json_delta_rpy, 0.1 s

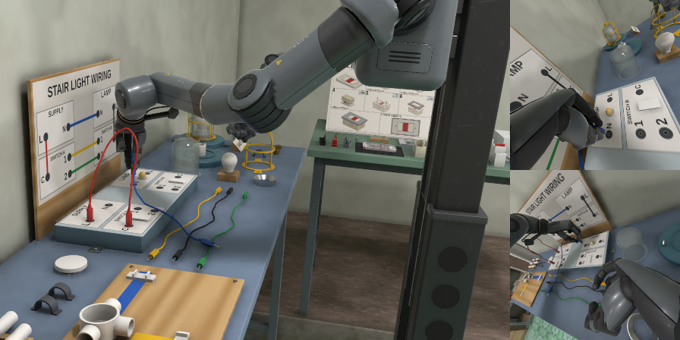R 369 -250 1002, -30 87 -39, 88 9 -47, 12, tips 18 27 108, 26 66 110, 6 44 75, -13 40 66. L 626 -67 947, 2 -3 -100, -45 89 -4, 1, tips 17 -37 124, 24 -56 125, 6 -53 125, -14 -43 57. Base. Camera 194 1232 1366, 10 -95 -30, -99 -12 6

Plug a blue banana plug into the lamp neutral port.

{"right": {"grip": 0.13}, "left": {"position": {"x": -0.3, "y": -0.4, "z": -2.8}, "rotation": {"roll": 2.0, "pitch": -0.3, "yaw": 0.0}, "grip": 0.00}}
